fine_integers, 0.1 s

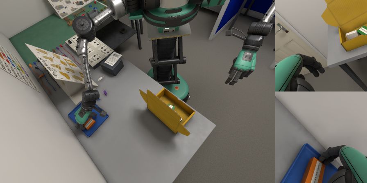R 574 -528 833, -12 -12 -99, 71 -71 0, 80, tips 15 -1 124, 24 94 125, 6 94 126, -10 40 66, -22 39 60. L 439 242 967, 13 -6 -99, -88 46 -15, 60, tips 15 -9 124, 24 -84 125, 6 -84 125, -10 -40 66, -22 -39 60. Base. Camera 810 -163 1559, -49 -9 -87, 3 99 -12
57443,-52761,83314,28336,11748,-2464,7982,1480,-59,12427,2406,9402,12490,594,9444,12561,-984,4019,6599,-2154,3888,5962,43925,24172,96659,-15827,26113,-1893,5980,1504,-926,12428,2390,-8412,12527,617,-8400,12541,-1002,-3976,6641,-2162,-3859,5958,0,0,0

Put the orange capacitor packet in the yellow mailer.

58118,-52791,83076,27676,13064,-2411,7979,1490,-35,12431,2411,9391,12492,590,9464,12562,-957,3986,6574,-2063,3918,5923,43925,24184,96654,-15826,26112,-1893,5968,1512,-965,12426,2387,-8365,12526,615,-8367,12548,-1003,-3997,6628,-2122,-3909,5926,-9,-13,2
